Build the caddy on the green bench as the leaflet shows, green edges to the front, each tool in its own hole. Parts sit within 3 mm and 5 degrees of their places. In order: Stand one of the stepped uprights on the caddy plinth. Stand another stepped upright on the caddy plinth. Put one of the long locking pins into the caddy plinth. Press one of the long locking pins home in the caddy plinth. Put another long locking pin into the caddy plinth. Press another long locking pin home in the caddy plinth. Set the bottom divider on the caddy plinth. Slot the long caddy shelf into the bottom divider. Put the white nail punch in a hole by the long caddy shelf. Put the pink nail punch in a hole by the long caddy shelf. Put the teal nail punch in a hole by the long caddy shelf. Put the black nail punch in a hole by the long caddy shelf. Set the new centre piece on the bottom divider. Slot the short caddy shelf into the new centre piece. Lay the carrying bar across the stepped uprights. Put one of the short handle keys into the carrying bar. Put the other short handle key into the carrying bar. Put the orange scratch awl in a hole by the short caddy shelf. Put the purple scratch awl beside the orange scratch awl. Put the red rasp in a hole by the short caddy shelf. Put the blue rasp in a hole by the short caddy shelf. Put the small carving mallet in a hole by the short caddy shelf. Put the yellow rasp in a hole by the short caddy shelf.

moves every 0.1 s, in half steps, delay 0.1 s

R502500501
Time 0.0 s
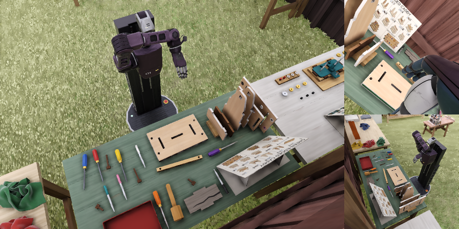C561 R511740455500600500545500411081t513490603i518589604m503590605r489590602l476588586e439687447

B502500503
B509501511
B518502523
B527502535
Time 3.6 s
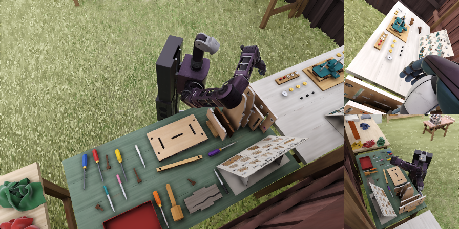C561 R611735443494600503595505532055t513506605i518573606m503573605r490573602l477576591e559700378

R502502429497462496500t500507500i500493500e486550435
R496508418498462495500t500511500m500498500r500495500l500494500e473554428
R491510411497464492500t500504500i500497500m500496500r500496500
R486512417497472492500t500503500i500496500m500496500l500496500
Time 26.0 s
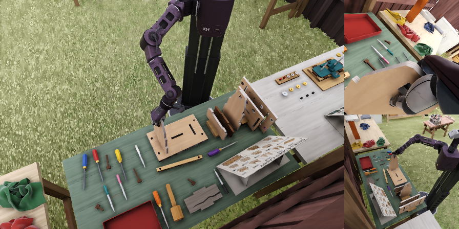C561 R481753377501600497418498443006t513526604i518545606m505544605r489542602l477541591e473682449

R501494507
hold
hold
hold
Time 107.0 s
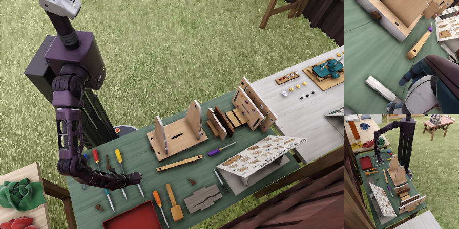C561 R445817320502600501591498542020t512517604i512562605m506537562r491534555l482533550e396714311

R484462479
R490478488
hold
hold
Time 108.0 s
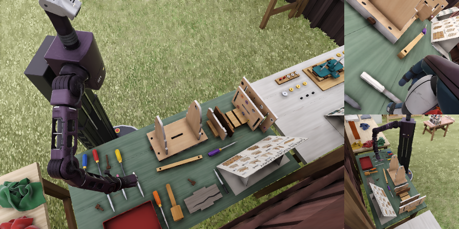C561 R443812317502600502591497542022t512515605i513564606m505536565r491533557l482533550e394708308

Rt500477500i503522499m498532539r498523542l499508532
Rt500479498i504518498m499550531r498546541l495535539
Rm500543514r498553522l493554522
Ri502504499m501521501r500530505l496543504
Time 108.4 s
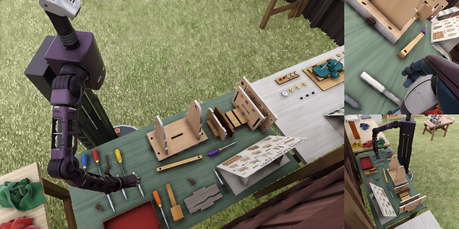C561 R443812317502600502591497542081t512491604i517588605m503581606r489574604l477564592e394708308

Rm500508499r500514498l499522495
Rr500507499l500508496
Rl500504498 B501502497
Rm500501500 B505507489
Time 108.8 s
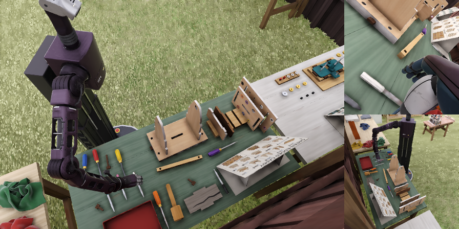C561 R442812317502600502591497542081t512490603i517589604m503589605r489589602l476587586e394708309

B510514476
B516521464
B522528453
B526534443
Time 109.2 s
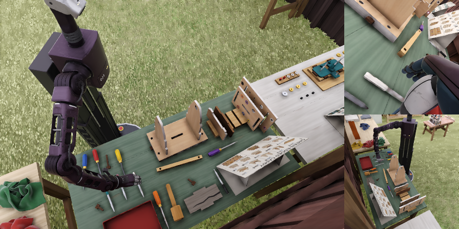C561 R439812319503600501595497533081t512489603i517589604m503589605r489590602l476588586e390708315

B530538435
B533540430
B535543425
B536544422
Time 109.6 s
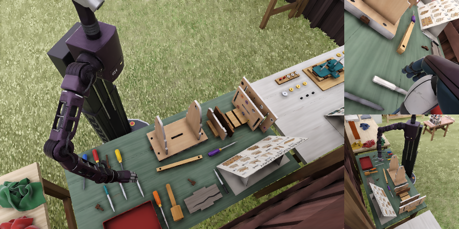C561 R433812324503600501599497512081t512489603i517589604m503589605r489590602l476588586e385708331

B535544424
B534542427
B532540431
B529536437
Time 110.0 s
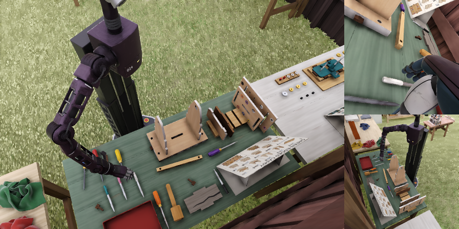C561 R429811331503600500599497490081t512489603i517589604m503589605r489590602l476588586e383708348

B525532445
B520526455
B515519467
B509512480
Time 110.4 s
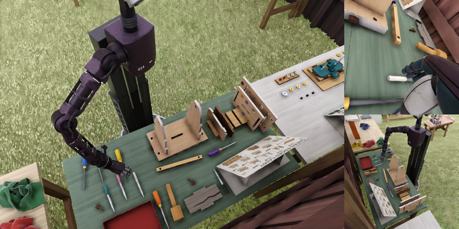C561 R426812335503600500597498476081t512489603i517589604m503589605r489590602l476588586e383708359

B504506491
B500506492
B499512483
B499522471
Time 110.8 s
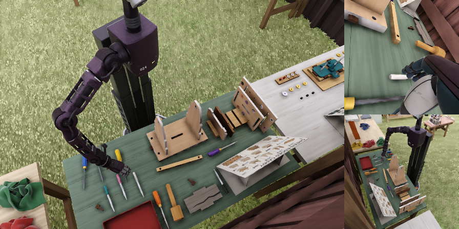C561 R424812337503600500596497472081t512489603i517589604m503589605r489590602l476588586e383708363

B499532459
B499540448
B499546438
B499551432
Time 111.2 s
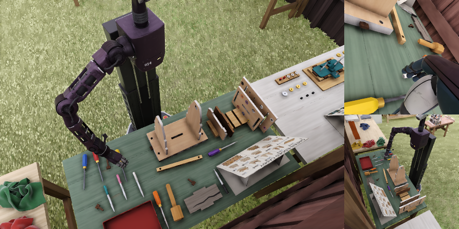C561 R419811357502600499590497456081t512489603i517589604m503589605r489590602l476588586e382708385

B500554427
B500557424
B500557424
B500557424
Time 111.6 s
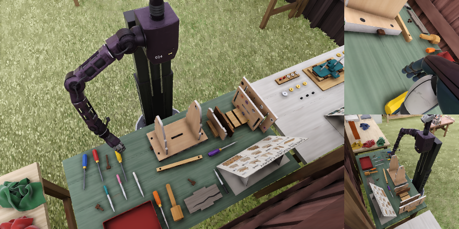C561 R416812378502600499579497439081t512489603i517589604m503589605r489590602l476588586e387708417

B500553428
B500549434
B500544442
B499537451
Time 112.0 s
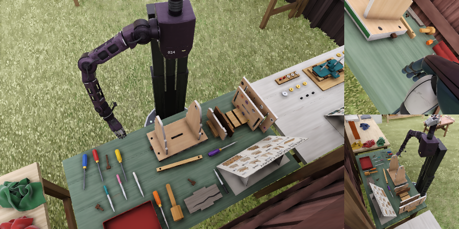C561 R419811402502600498564497423081t512489603i517589604m503589605r489590602l476588586e397708444

B499528463
B499519475
B500510487
hold
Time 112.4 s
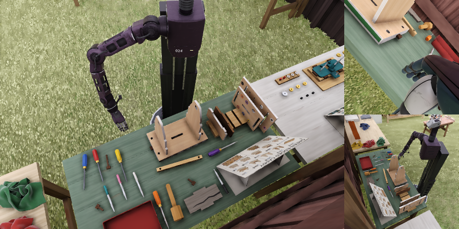C561 R421811409502600498559497419081t512489603i517589604m503589605r489590602l476588586e403708454

hold
hold
hold
hold
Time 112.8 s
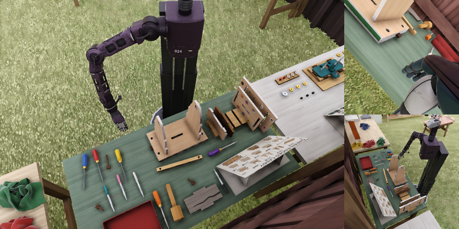C561 R420812408502600498559497419081t512489603i517589604m503589605r489590602l476588586e403708454

hold
hold
hold
R513500500499508493500
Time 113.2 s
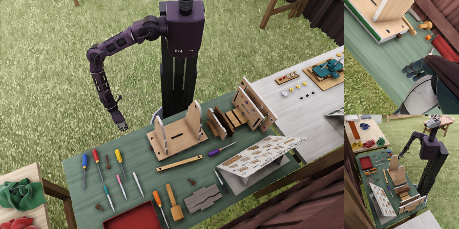C561 R420812408502600498559497419081t512489603i517589604m503589605r489590602l476588586e403708454

R526500502497516483500
R536500504496522476500
R538500504496526473500
R542500501496528473500
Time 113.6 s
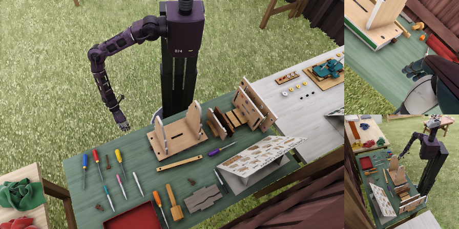C561 R427812409516599495546488412081t512489603i517589604m503589605r489590602l476588586e403711457

R543498499496530473500
R540496500494530472500
R540496500494530472500
R538496499494530472500
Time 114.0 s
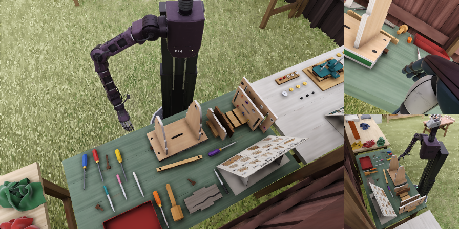C561 R435811408532594486524478405081t512489603i517589604m503589605r489590602l476588586e405716462

R541496498492530471500t500501500r500498500l500499501
R539496497491530473500t500506502i500497501m500498500
R538496499491530473500t500504501i500496501m500495500r500496500l500497502
R537494498491530473500t500514501i500488501m500488500r500488500l500492504
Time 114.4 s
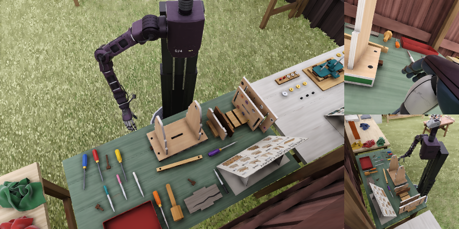C561 R444810407547584471496470405078t512494605i517585605m503586605r489586602l476585587e408722467

R537494498491530473500i500488500m500488500r500488500l501492504
R537494498490530475500t500510500i500489500m500488500r500489500l501491504
R536494500490530475500t500509500i500490500m500488500r500489500l500490502
R536494500490530475500t500510500i500489500m500488500r500489500l500489501
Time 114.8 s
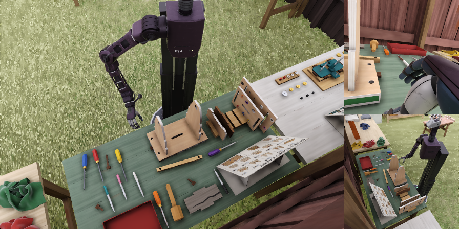C561 R450808407553574458474467409052t512507605i517571606m503572605r489572602l477574592e413728472

R536492500489530472500t500504500i500498500m500500499r500495500l500494500
R536492500488530474500i500497500m500496500r500496500l500498500
R535492502488530474500m500499500l500498500
R537492503488530474500t500504499i500495499m500497500
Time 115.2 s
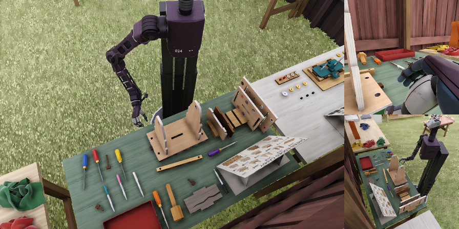C561 R456806406554560441450467420042t513511605i517566606m503566605r489565602l477568592e420735477

R537492503487530473500t500504499i500498499m500498500
R537492503486528475500i500497500
R537490503484528474500t500499500i500501500m500501500
R537490498485526472500t500500501m500499500
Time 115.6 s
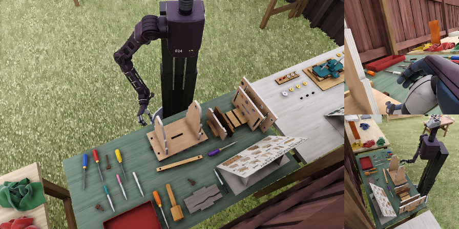C561 R463804406550544426429471435036t513515604i517562605m503564605r489564602l477566592e429741482

R538490495485526472500
R537490489485520477500t500501500m500499500
R530492488488516483500
R518496491494508490500
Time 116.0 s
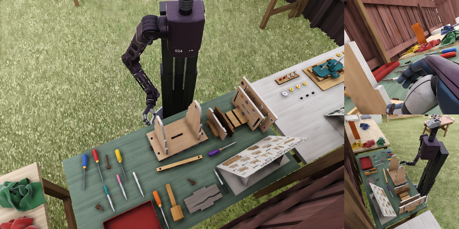C561 R470802405545528415417478449036t513515605i517564605m503563605r489564602l477566592e439747483

R508500497497504496500
hold
hold
hold
R504506479500502500500
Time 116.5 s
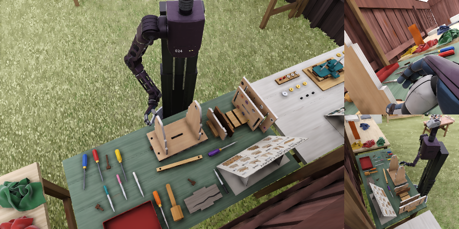C561 R470802404544526414415479451036t513515604i517564605m503563605r489564602l477566592e440748482

R507512459500504500500
R514514445500504500500
R524516443
R528516445
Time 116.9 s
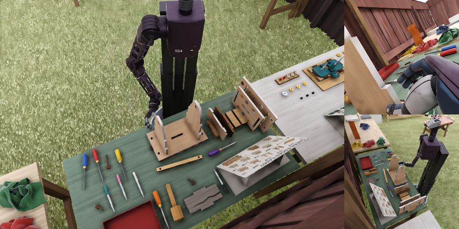C561 R472804397542525413414479453036t513515604i517564605m503563605r489564602l477566592e446751476

R528516445
R526516448
R523514453
R516508472
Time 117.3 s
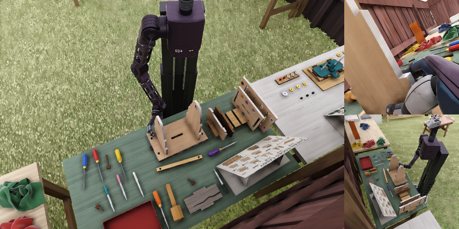C561 R477807386542525413414479453036t513515604i517564605m503563605r489564602l477566592e453754467

hold
R503500499
hold
hold
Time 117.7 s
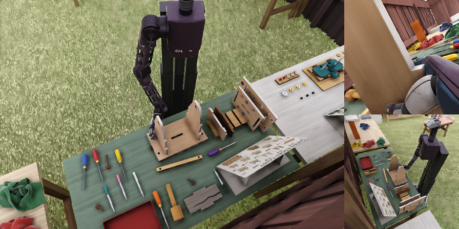C561 R478808383542526413414479453036t513515604i517564605m503563605r489564602l477566592e454754466

Rt500505500i500496500m500495500r500494500l500495500
hold
Ri500496500m500495500r500494500l500495500
Rt500504500i500496500m500495500r500494500l500495500
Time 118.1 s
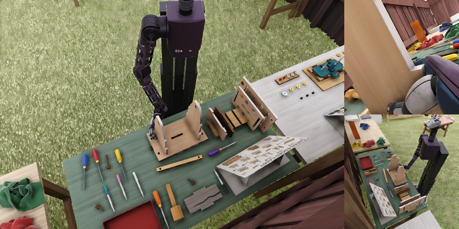C561 R478808383542526413414479453027t513519604i517560605m504559605r489558602l477561592e454754466

Rt500504500m500495500r500494500l500495500
Rt500504500i500496500m500495500r500494500l500495500
Rt500504500i500496500m500495500r500494500l500495500
Rt500504500m500495500r500494500l500495500
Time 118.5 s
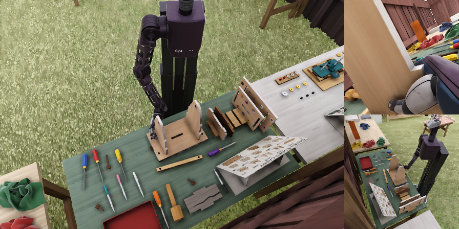C561 R478808383542526413414479453019t513523605i517556605m504553605r489552603l477556592e454754466

Rt500502500i500496500m500495500r500494500l500495500
Rt500499500i500496500m500495500r500494500l500495500
Ri500496500m500495500r500495499l500495500
Ri500496500m500495500l500494500
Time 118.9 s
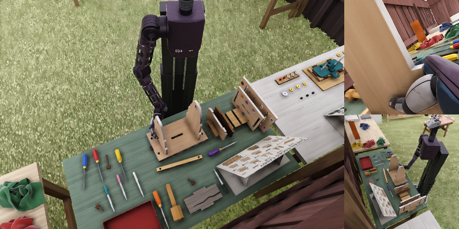C561 R478808383542526413414479453012t513524605i517551605m504547605r489544603l476549592e454754466

Ri500496500m500495500
Ri500496501m500499500
Ri500496500m500500499
Ri500494500
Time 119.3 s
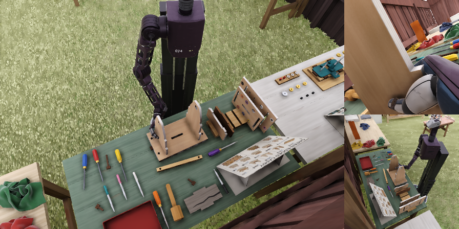C561 R478808383542526413414479453010t513523605i517547606m503544606r489542602l476544592e454754466

Rt501516496i500492497m500494498r500496500l501496500
Rt503530488i499486493m501491496
Rt505539480i499481489m501489495
Rt504537480m501489494r502494497
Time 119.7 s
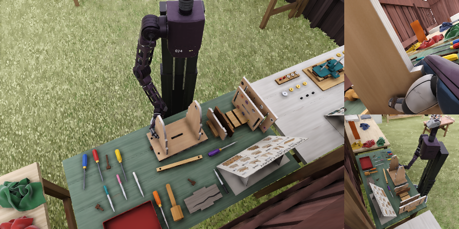C561 R478808383542526413414479453006t513526604i517546605m504543605r489541603l477541592e454754466

Ri500480489m499488493r502493497l500499500
Rt503536481m500487493
Ri499479489
hold
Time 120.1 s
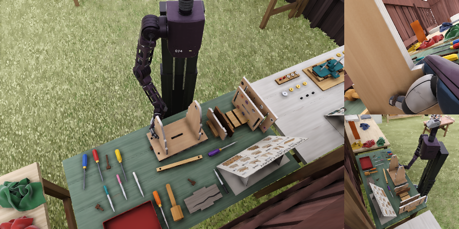C561 R478808383542526413414479453005t514526604i517546605m504543605r489540603l477540592e454754466

hold
R496500498
R488500496
R477498493
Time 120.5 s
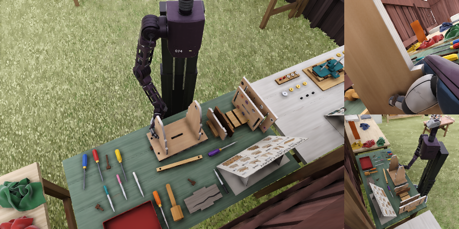C561 R478808383542526413414479453005t514526604i518546605m503542605r489539602l477540592e453754466

R469498491
R459498488i498481490m501490494
R455500487
R451500487
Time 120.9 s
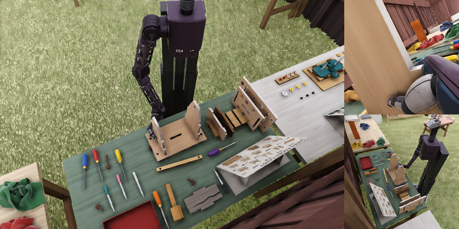C561 R473808382543526413415479452005t515524605i517543605m503540605r490537602l477540592e450753465

R451500487t501539480i499483491m501492495
R451500487
R451498487
R451500487
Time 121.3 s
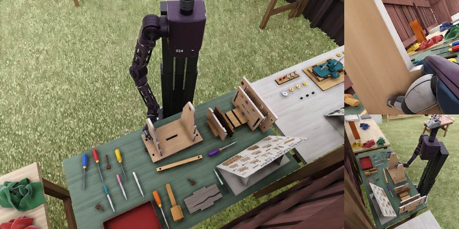C561 R466808380543526413415479452005t516524605i517543605m502540604r490537601l477540592e447752463

R451500487
R451500487t499539480i499484492
R451498487
R451498487
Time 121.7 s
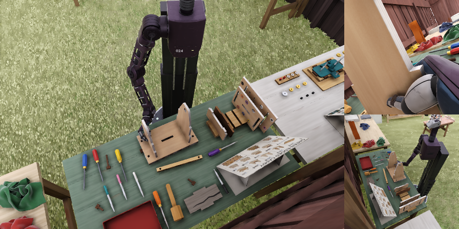C561 R460808378543526413415479452005t516524605i517543605m502540604r490537601l477540592e444751462

R451500487
R453500486
R454500488
R464498491t498539479i499485492
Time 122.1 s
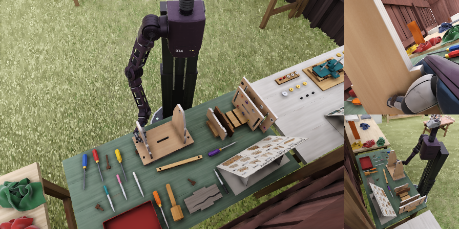C561 R452808376543526413415480452005t516523605i518543605m502540604r490537601l477540592e442749459

hold
hold
hold
hold
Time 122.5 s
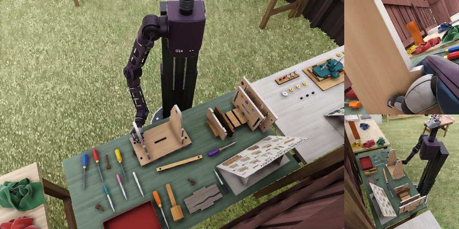C561 R450808375542526413415479452005t515524605i516543604m502540604r490537601l477540592e441749459

R490500497t498539479m502492495
R500500500500500500500
hold
hold
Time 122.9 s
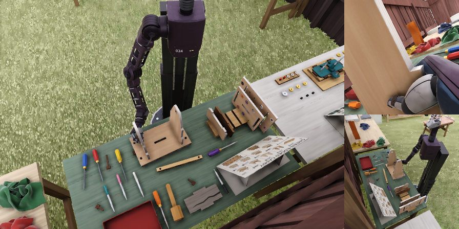C561 R450808375543526413415479452005t514525605i516544605m504541605r489538602l477540592e441749459

R498500499
R503500499500500500500t497538480i500483492
hold
hold
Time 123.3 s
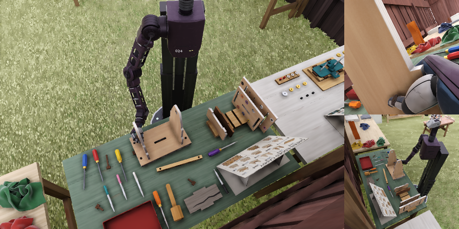C561 R451808375543526413415480452005t514525605i518544605m504541605r489538602l477540592e441749459

hold
Rt497532486i498487494m500493497r501496498
Rt497513497i499495498m500497499r500499499
Rt500499500i501501500m500501500r500501500l500501500
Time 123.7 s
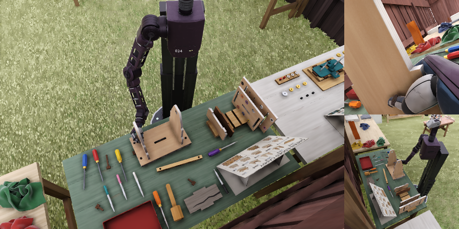C561 R451808375543525413415480452006t514524605i516544605m503542605r489538602l477540592e441749459

Rt500497499i502503500m501503499r500503500l500503500
Rt500496499i501505500m500505500r500504500l500505500
Rt499489499i501517500m500517501r499522500l500522500
Rt498487500i500518500m500519501r499521501l500523500
